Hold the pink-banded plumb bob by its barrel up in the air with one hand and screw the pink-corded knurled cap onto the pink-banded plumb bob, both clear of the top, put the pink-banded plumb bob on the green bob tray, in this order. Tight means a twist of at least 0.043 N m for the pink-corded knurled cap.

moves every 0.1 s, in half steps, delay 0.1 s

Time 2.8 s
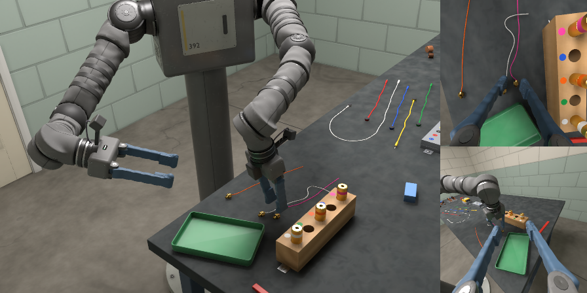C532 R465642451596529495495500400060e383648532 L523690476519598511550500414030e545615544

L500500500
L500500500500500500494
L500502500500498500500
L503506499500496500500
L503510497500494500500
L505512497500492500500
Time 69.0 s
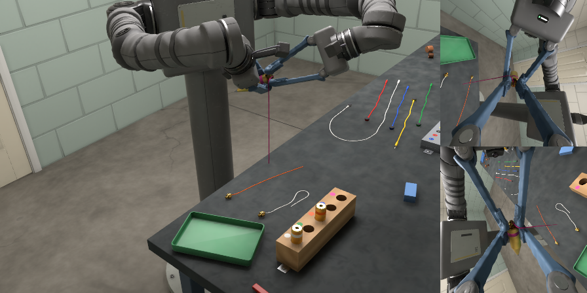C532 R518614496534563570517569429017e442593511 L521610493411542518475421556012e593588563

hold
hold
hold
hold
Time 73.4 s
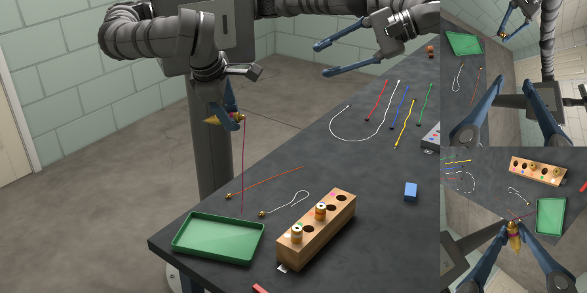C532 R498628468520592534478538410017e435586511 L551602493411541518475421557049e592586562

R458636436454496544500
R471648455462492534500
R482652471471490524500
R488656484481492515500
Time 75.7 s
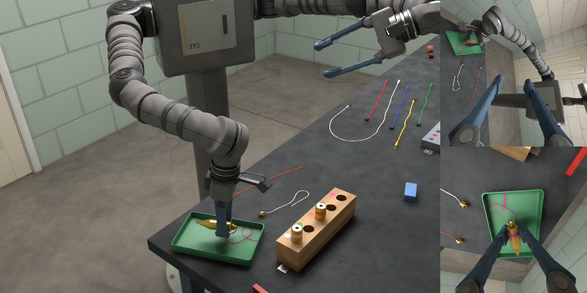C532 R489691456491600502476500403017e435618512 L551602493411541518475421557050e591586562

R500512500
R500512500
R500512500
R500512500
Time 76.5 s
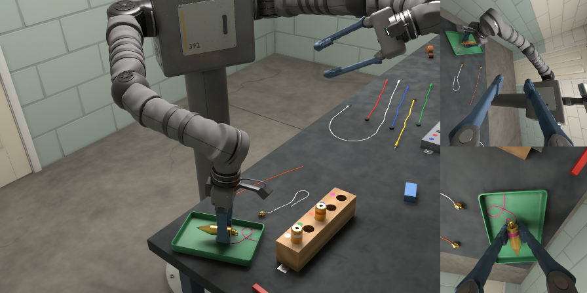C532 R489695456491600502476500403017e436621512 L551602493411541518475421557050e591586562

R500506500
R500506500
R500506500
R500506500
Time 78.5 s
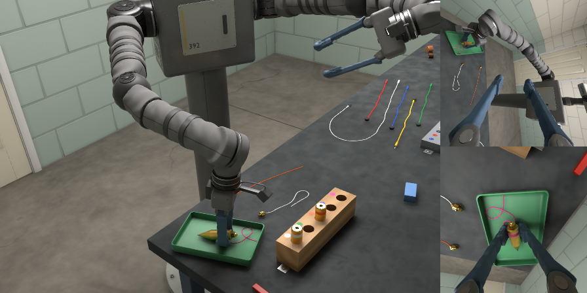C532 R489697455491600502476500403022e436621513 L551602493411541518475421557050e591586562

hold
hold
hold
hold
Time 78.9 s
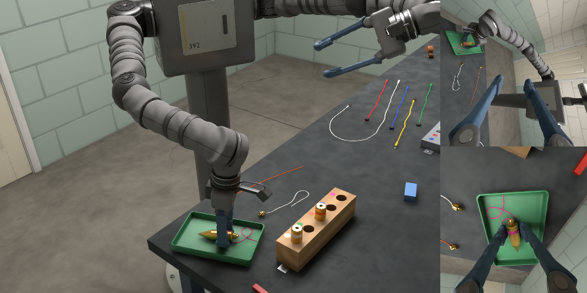C532 R489697455491600502476500403034e436621513 L551602493411541518475421557050e591586562

R500502500499500502503
R500490500
R500476500500500500509
R500444500500500500500
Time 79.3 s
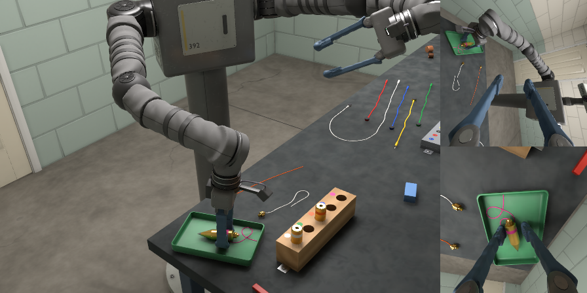C532 R489696456491600502476500403042e436621513 L551602493411541518475421557050e591586562

R500414500500500500508
R502390501
R500384500
R498402499
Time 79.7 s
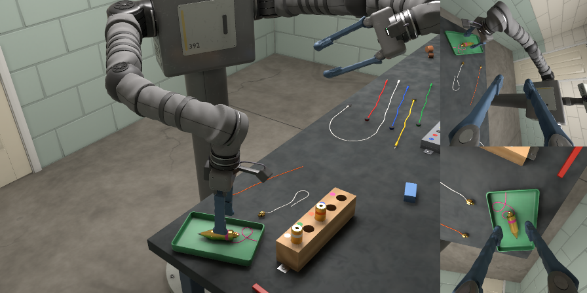C532 R489682456491600502476499403054e433614511 L551602493411541518475421557050e591586562

R500428500
R500462500
R500484500502500501503
hold
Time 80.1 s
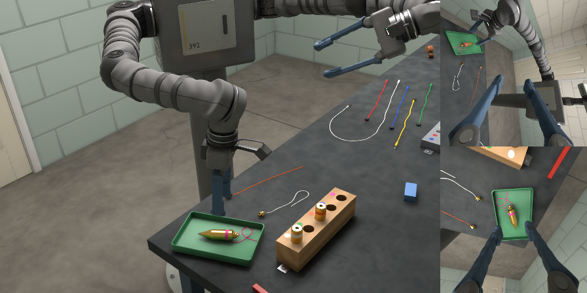C532 R489670456491600502476500403054e432606510 L551602493411541518475421557050e591586562

hold
hold
hold
hold
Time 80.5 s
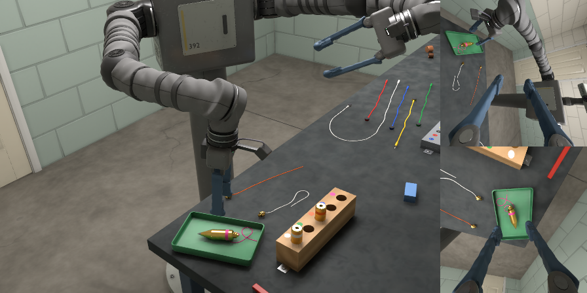C532 R489670455491600503476500403057e433605510 L551602493411541518475421557050e591586562

hold
hold
hold
hold
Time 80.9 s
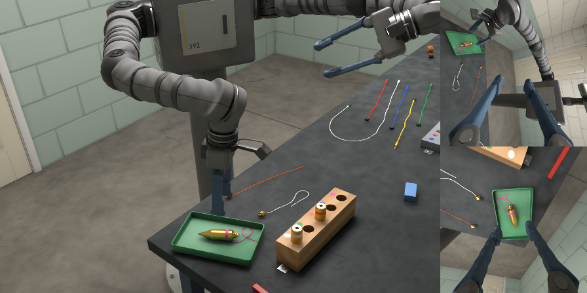C532 R489670455491600503476500403057e433605510 L551602493411541518475421557050e591586562

hold
hold
hold
hold
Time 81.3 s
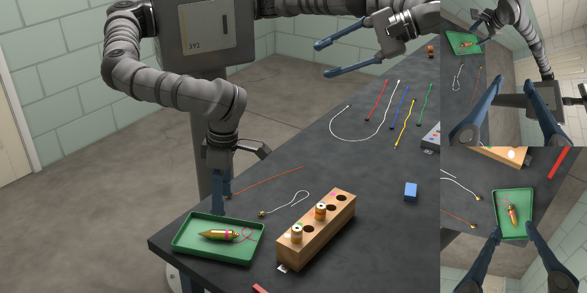C532 R489670455491600503476500403057e433605510 L551602493411541518475421557050e591586562

done
